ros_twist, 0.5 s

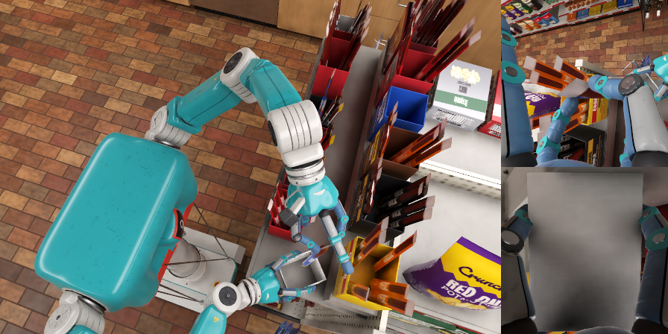R 482 0 65, 67 55 -50, -17 77 61, 109, tips 0 -61 125, 62 0 125, 0 61 125, -61 0 125. L 493 27 387, 48 -58 -65, -77 -64 1, 20, tips 0 15 122, 84 0 118, 0 -18 122, -84 0 118. Camera 413 -115 974, -13 37 -92, 95 32 -1

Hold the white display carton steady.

right_twist: {linear: {x: 0.000, y: 0.000, z: 0.000}, angular: {x: 0.00, y: 0.00, z: 0.00}}
right_gripper: {position: 0.094}
right_thumb: {thumb_x: 0.000, thumb_y: -0.003, thumb_z: 0.000}
right_index: {index_x: 0.005, index_y: 0.000, index_z: 0.001}
right_middle: {middle_x: 0.000, middle_y: 0.006, middle_z: 0.002}
right_ring: {ring_x: -0.006, ring_y: 0.000, ring_z: 0.001}
left_twist: {linear: {x: 0.001, y: 0.000, z: -0.005}, angular: {x: 0.00, y: 0.00, z: 0.00}}
left_gripper: {position: 0.005}
left_thumb: {thumb_x: 0.000, thumb_y: 0.002, thumb_z: 0.002}
left_index: {index_x: 0.000, index_y: 0.000, index_z: 0.000}
left_middle: {middle_x: 0.000, middle_y: -0.003, middle_z: 0.002}
left_ring: {ring_x: 0.000, ring_y: 0.000, ring_z: 0.000}
